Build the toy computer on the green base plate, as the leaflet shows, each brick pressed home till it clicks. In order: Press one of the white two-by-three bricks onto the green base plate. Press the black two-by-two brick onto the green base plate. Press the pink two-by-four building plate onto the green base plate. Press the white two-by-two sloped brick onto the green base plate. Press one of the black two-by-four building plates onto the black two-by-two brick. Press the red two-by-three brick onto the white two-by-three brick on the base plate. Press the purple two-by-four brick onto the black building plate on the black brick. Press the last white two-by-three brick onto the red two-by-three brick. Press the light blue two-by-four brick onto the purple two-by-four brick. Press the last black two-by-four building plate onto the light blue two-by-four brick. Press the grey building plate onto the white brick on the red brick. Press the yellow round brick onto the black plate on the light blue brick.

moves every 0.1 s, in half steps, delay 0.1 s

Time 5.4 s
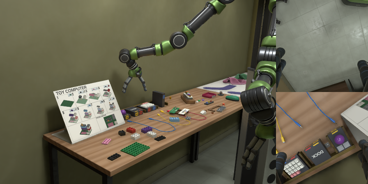C515 R497616708500600500406500466126t500425646i512574647m488574647e563533700 L611616476500600500594500534126t500575645i512426647m488426647e636539543

R504498502 L501498503
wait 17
Rt500501500i500499500m500499500 L500498504500502500500t500499500i500501500m500501500
Rt500509500i500491500m500491500 L494498521499510502500t500491500i500509500m500509500
Rt500512500i500488500m500488500 L484500545497522501500t500488500i500512500m500512500
Rt500511500i500489500m500489500 L469502582497538501500t500489500i500511500m500511500
Rt500510499i500490499m500490499 L456502614498554499500t500489500i500511500m500511500
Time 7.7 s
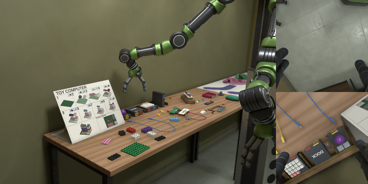C515 R497616708500600500406500466112t500435646i512564647m488564647e563533700 L609616479499600499596501527113t500566646i512436647m488436647e637543550

Rt500511500i500489500m500489500 L450504639500564500500t500489500i500511500m500511500
Rt500511500i500489500m500489500 L448504649501570498500t500489500i500511500m500511500
Rt500512500i500488500m500488500 L447504653503572499500t500489500i500511500m500511500
R502498501t500511498i500489497m500489497 L447504653503572499500t500489498i500511497m500511497
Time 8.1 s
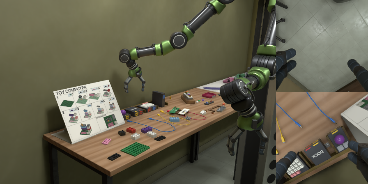C515 R497616708500600500406500466087t500447646i512551647m488551647e563533700 L601617501500600499600500492088t500553646i512448647m488448647e642553570

Rt500511493i500489492m500489492 L447506653502572501500t500489494i500511493m500511493
Rt500512487i500488486m500488486 L446506651500572500500t500488488i500512487m500512487
Rt500512486i500488487m500488487 L446506651500572500500t500488485i500512486m500512486
Rt500507494i500497497m500497497 L446506651502572501500t500489489i500511490m500511490
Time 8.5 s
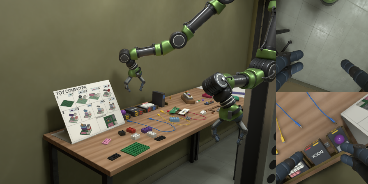C515 R497616708500600500406500466056t500462637i512536637m488536637e563533700 L591618526500600499588499452058t500539638i512464638m488464638e648557584

Rt500505498i500497499m500497499 L445506652502572501500t500489494i500511495m500511495
Rt500502497i500498497m500498497 L444506650502572501500t500489498i500510499m500510499
Rt500502497i500497496m500497496 L444506650502572501500t500489500i500510500m500510500
Rt500502497i500498497m500498497 L444504650502572501500t500495498i500503499m500503499
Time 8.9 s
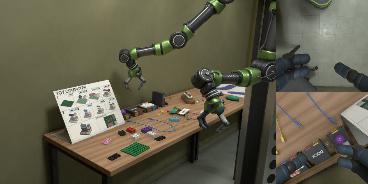C515 R497616708500600500406500466045t500469631i512531632m488531632e563533700 L581619551501600499561499421032t500525630i512476631m488476631e653558591

Rt500507497i500495498m500495498 L443506652502572501500t500498500i500503500m500503500
Rt500501500i500499500m500499500 L443506652502572501500t500496498i500503499m500503499
L443506652502572501500t500490495i500508497m500508497
Rt500497501 L443504652504572502500t500498500i500502500m500502500
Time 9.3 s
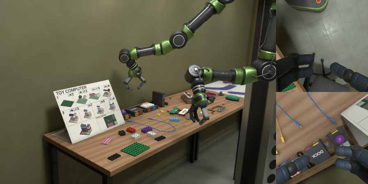C515 R497616708500600500406500466038t500472629i512528630m488528630e563533700 L571620576501600499524499403022t500520628i512481630m488481630e653558594

L441504651504572502500t500494498i500505499m500505499
L441504651504572502500t500504503i500498502m500498502
L443504647502572501500
L447506641502568501500
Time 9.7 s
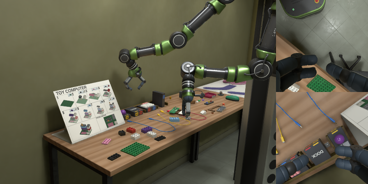C515 R497616708500600500406500466041t500470630i512529631m488529631e563533700 L561621601500600499483499401015t500516628i512484630m488484630e647557599

L455504618502556501500
L466502590502542501500
L481500553502526501500
hold
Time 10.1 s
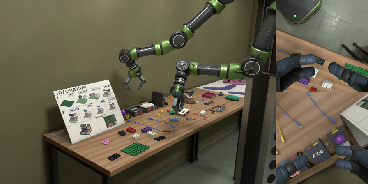C515 R497616708500600500406500466042t500470630i512529631m488529631e563533700 L553622620500600499454499411019t500519629i512482631m488482631e641556604

hold
hold
hold
hold
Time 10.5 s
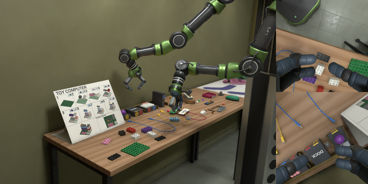C515 R497616708500600500406500466042t500470630i512529631m488529631e563533700 L553622621500600500450500413019t500519629i512482631m488482631e641555604

hold
hold
L503498497
hold
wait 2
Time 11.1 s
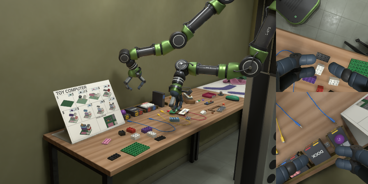C515 R497616708500600500406500466042t500470630i512529631m488529631e563533700 L553622621500600500451500413019t500519629i512482631m488482631e641556604

L503498499
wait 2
B501502498
B502506492
B505513482
B508521472
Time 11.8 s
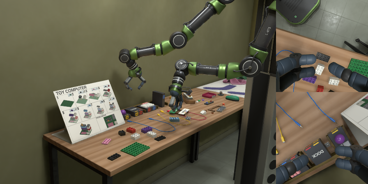C515 R498616709500600500405500468042t500470630i512529631m488529631e564533700 L552622622500600499449500414019t500519629i512482631m488482631e640556602

B511529463
B514535455
B517540447
B519545440
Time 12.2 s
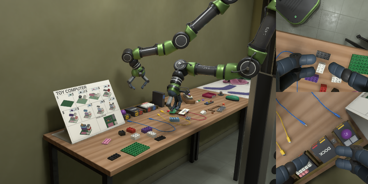C515 R504616714500600500402500478042t500470630i512529631m488529631e570533697 L549622621500600500440500420019t500519629i512482631m488482631e633556590

B521550433
B524555427
B526558422
B527560419
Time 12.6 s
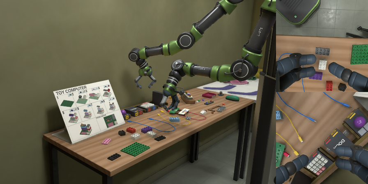C515 R518616722500600500400500498042t500470630i512529631m488529631e578533692 L543622622500600499425500434019t500519629i512482631m488482631e618556574

B528562417
B528563415
B528563415
B528563416
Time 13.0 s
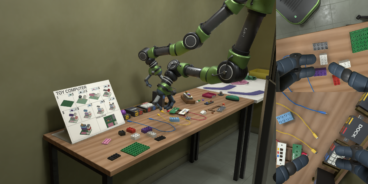C515 R535616727500600500403500522042t500470630i512529631m488529631e587533683 L535622624500600500411500454019t500519629i512482631m488482631e597555560

B528562418
B526559420
B525555424
B523552430
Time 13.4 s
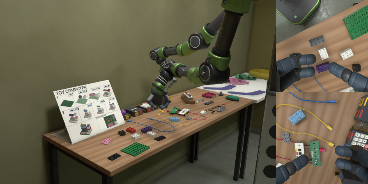C515 R553616728500600500411500545042t500470630i512529631m488529631e593533674 L529622627500600500403500476019t500519629i512482631m488482631e574555551

B520548436
B517543443
B515537451
B513531459
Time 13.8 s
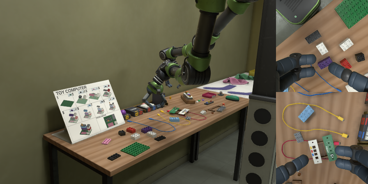C515 R566616726500600500420500560042t500470630i512529631m488529631e596533666 L524622631500600500400500494019t500519629i512482631m488482631e557556548

B510524468
B507517477
B504510487
hold
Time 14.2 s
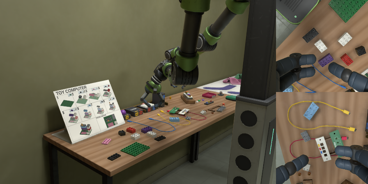C515 R572616724500600500426500567042t500470630i512529631m488529631e597533662 L522622634500600500400500502019t500519629i512482631m488482631e549556548

hold
hold
hold
hold
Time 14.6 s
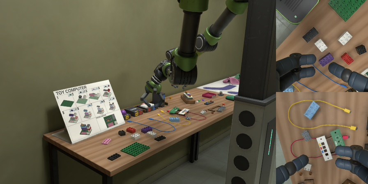C515 R573616724500600500426500567042t500470630i512529631m488529631e597533662 L523622634500600500400500503019t500519629i512482631m488482631e549556548

hold
hold
hold
hold
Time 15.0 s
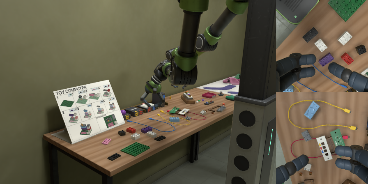C515 R573616724500600500426500567042t500470630i512529631m488529631e596533662 L522622634500600500400500503019t500519629i512482631m488482631e549556548

R504496506503510503500 L506498500
R506496517509524506500 L507498503
R509494532515544510500
R515494538519560512500 L504500502
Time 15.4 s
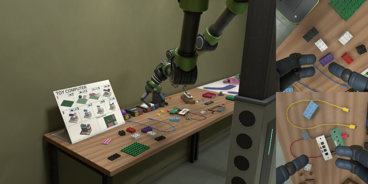C515 R573616726498600502431497572042t500470630i512529631m488529631e598533663 L523622634500600500400500503019t500519629i512482631m488482631e549555548

R524494536515572510500
R534496527510580508500
R544498514501582507500
R548500504496584505500
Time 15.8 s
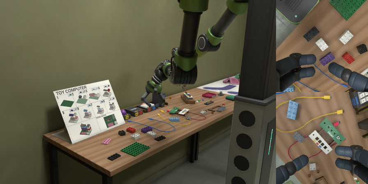C515 R577616733496599512465488593042t500470630i512529631m488529631e604534664 L524622635500600500400500503019t500519629i512482631m488482631e549555549

R548500494492584503500
R548500487488584502500
R548502483487584501500
R547502485487584499500
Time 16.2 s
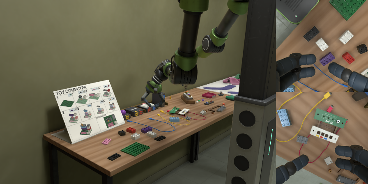C515 R585616732499600508513492599042t500470630i512529631m488529631e610536664 L524622635500600500400500503019t500519629i512482631m488482631e549555549

R543502489491584501500
R543500496496584500500
R540500501498584499500
R541498506500586500500
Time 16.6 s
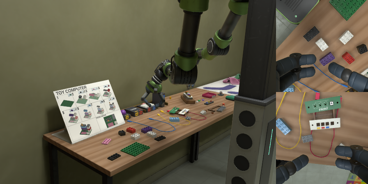C515 R593617732502600503562496579042t500470630i512529631m488529631e616540660 L524622635500600500400500503019t500519629i512482631m488482631e549555549

R540500508500586500500
R539500509501586498500
R541500510501584498500
R539500509501584498500
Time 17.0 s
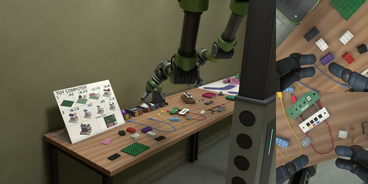C515 R599617733504600501589496546042t500470630i512529631m488529631e621544655 L524622635500600500400500503019t500519629i512482631m488482631e549555549

R541498510503584499500
R539498509503584499500
R539498509501584498500
R539500509501584498500
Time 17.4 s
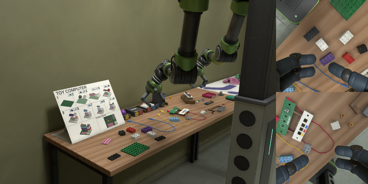C515 R605617736505600500600495499042t500470630i512529631m488529631e624548649 L524622635500600500400500503019t500519629i512482631m488482631e549555549

R540500512501586498500
R540500512501586498500
R539498511501586498500
R539498509501584498500
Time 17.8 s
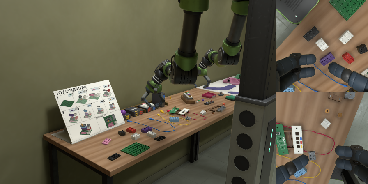C515 R612618738505600497588494452042t500470630i512529631m488529631e625550645 L524622635500600500400500503019t500519629i512482631m488482631e549555549

R539500509499582497500
R537498509501578498500
R531498508501566498500
R524498505500552500500
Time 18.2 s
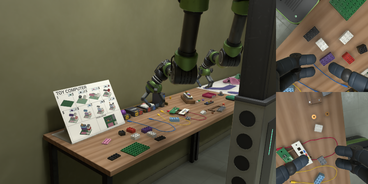C515 R618618740504600494557493418042t500470630i512529631m488529631e626551642 L524622635500600500400500503019t500519629i512482631m488482631e549555549

R514498502500532500500
hold
hold
hold
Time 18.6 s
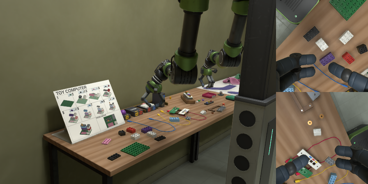C515 R621618741503600493541493409042t500470630i512529631m488529631e626551642 L524622635500600500400500503019t500519629i512482631m488482631e549555549

R499498497
hold
R499502497 L499502497
R501512498e498514504 L499512497e500514500
R501528498e499530502 L499530497e500532500
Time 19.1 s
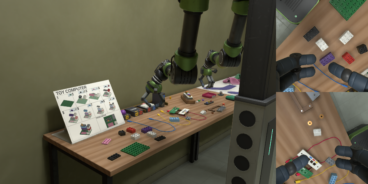C515 R621619741503600493541493409042t500470630i512529631m488529631e626551642 L524622635500600500400500503019t500519629i512482631m488482631e549556549

R502548496e499546502 L502548496e500548500
R500562496e500552504 L501562498e499554502
R499564497e498554504 L501564498e499554502
R499558497e498554504 L501560498e499556502
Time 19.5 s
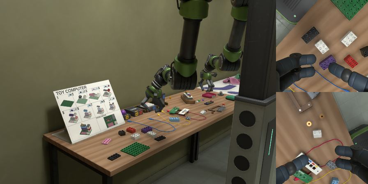C515 R621628741503600493541493409042t500470630i512529631m488529631e626559642 L524632635500600500400500503019t500519629i512482631m488482631e549564549

R501554498e499554502 L501556498e500556500
R502552496e499554502 L500554496e500556500
R502554496e499554502 L499554497e500554500
R501552498e499554502 L499554497e499554502
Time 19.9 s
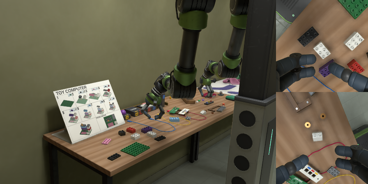C515 R621637741503600493541493409042t500470630i512529631m488529631e626569642 L524641635500600500400500503019t500519629i512482631m488482631e549573549

R499548497e499554502 L501550498e500556500
R499536497e500554500 L501538498e500554500
R499520497 L501522498
hold
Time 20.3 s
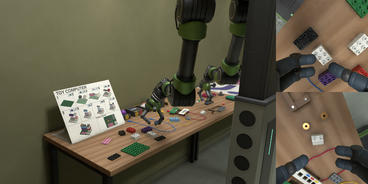C515 R621644741503600493541493409042t500470630i512529631m488529631e626577642 L524648635500600500400500503019t500519629i512482631m488482631e549582549

hold
hold
L500520500500502500500
L498540504
L500558506
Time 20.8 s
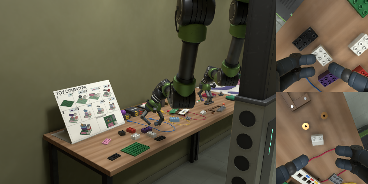C515 R621644741503600493541493409042t500470630i512529631m488529631e626578642 L524650635500600500400500503019t500519629i512482631m488482631e549582550

L500564506503502499500
L500554504
L499540502
R502498496 L500524500
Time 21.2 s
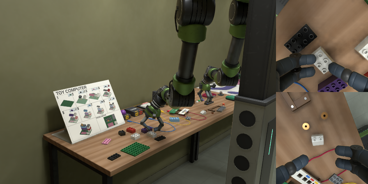C515 R621645741503600493541493409042t500470630i512529631m488529631e626578642 L523660636500600500400500504019t500519629i512482631m488482631e549581552

L499512497500500500500t500496500i500504500m500504500
L501504498i500505500m500505500
L501504498t500496501i500505500m500505500
Li500499500m500499500
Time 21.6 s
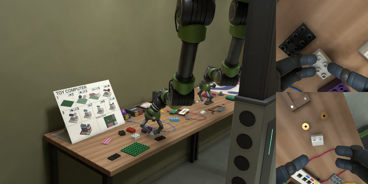C515 R621645741503600493541493409042t500470630i512529631m488529631e626578642 L523662637500600500400500504014t500516629i512485631m488485631e549580553

Lt500499499i500502499m500502499
L500504496t500498498i500503498m500503498
Lt500498498i500504498
Lt500497499
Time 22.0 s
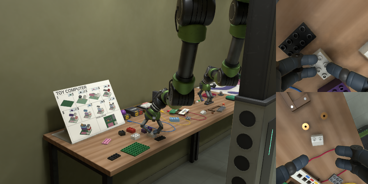C515 R621645741503600493541493409042t500470630i512529631m488529631e626578642 L523662637500600500400500504013t500515628i512485630m488485630e549580553

Li500503499
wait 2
R499520502 L496488488500498500500
R500542504 L486474475
R500562506 L468468446500492500500
R501562509 L448470416500488500500t500497499i500503499m500503499
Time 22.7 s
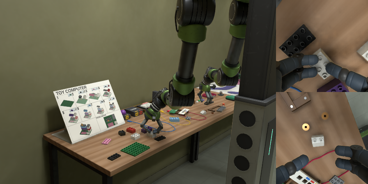C515 R621649741503600493541492409042t500470630i512529631m488529631e626577644 L522660635500600500400500503011t500515628i512486630m488486630e549582549

R500544504 L430478390500484500500
L423482380500484500500t500496498
L426486384500484500500t500495497i500504498m500504498
L437490399500486500500
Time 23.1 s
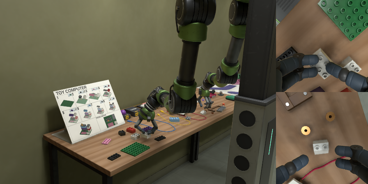C515 R621656743503600493541492409042t500470630i512529631m488529631e626576647 L511656618500600501400500495011t500515629i512487630m488486630e549585534

L455500424499490502500t500494496i500505498m500505498
L471508449499494502500
L485508474
L492506488500498500500t500494497
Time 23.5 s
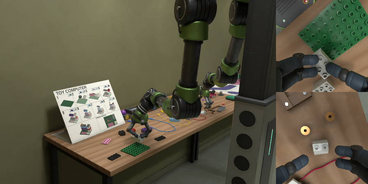C515 R621656743503600493541493409042t500470630i512529631m488529631e626576647 L504656606500600500401500489011t500514628i512486630m488486630e550586527

hold
hold
hold
hold
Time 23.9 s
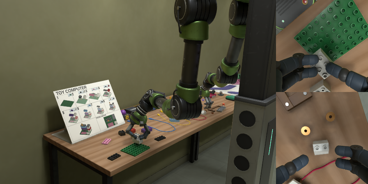C515 R621656743503600493541493409042t500470630i512529631m488529631e626576647 L503657605500600500401500489011t500515629i512487630m488486630e550586527

hold
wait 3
L503502499498500506500
L503506499496498509500
L503508499496498509500
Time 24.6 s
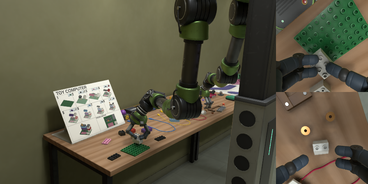C515 R621656743503600493541493409042t500470630i512529631m488529631e626576647 L504657605498600499401498489011t500515629i512487630m488486630e550586527

L501508498
L501508498
L501508498
L499506497
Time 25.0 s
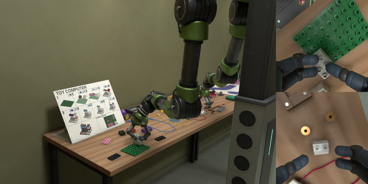C515 R621656743503600493541493409042t500470630i512529631m488529631e626576647 L504659605496600498401496488011t500515629i512487630m488486630e550586528

L497504497
L500502496
L502502494
R499496497 L503502497
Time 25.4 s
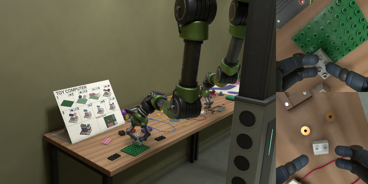C515 R621656743503600493541493409042t500470630i512529631m488529631e626576647 L504659605496600498401496488011t500515629i512487630m488486630e550586528

L504500500
L502500501
L499502502
L498506499
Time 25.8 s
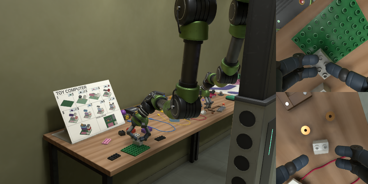C515 R621656742503600493541493409042t500470630i512529631m488529631e626576647 L504659605496600498401495488011t500515629i512487630m488486630e550586528

R501498498 L500510496
R501498498 L501514492
L501518492
L501520492
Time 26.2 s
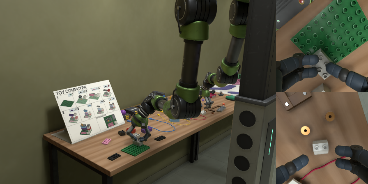C515 R621656743503600493541493409042t500470630i512529631m488529631e626576647 L504660605495600499401495488011t500515628i512487630m488486630e550586528

L502524490
L503528488
L503530488
L503530488
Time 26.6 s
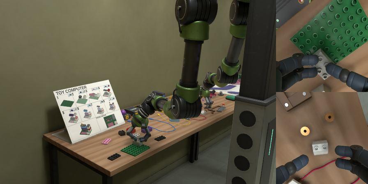C515 R621656742503600493541493409042t500470630i512529631m488529631e626575647 L504660605495600499401495488011t500515627i512486629m488486629e550585528

L503530488
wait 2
L502520490t500497500i500503500m500503500
L501510492t500500501i500501500m500501500
L500502494t500501500i500499500m500499500
L500496496
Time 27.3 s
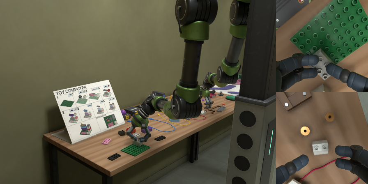C515 R621656743503600493541493409042t500470630i512529631m488529631e626576647 L504660605495600499401495488012t500515626i512486629m488486629e550586528

L500492496
L499488497
L493480506500502500500
L485472520500506500500t500500501i500498501m500498501
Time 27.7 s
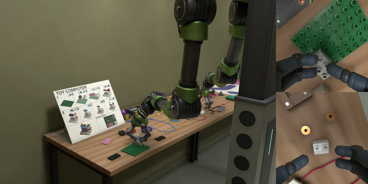C515 R621656743503600493541493409042t500470630i512529631m488529631e626576647 L504659605496600498401496488013t500516626i512486629m488485629e550586528

L464474552501516498500t500502502i500497501
L444482581502524496500t500502502m500497501
L425492606502532496500t500502502i500498501m500498501
L418496618502534496500t500502501
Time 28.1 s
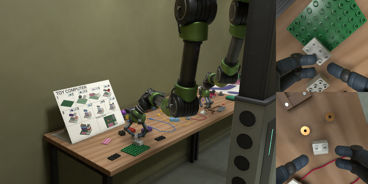C515 R621656742503600493541493409042t500470630i512529631m488529631e626576647 L498656614497600499400497497017t500517628i512483630m488483629e546584538

L417498620502536496500m500499501
L422498613502534496500t500501501
L435498592503528497500
L451498569503520497500
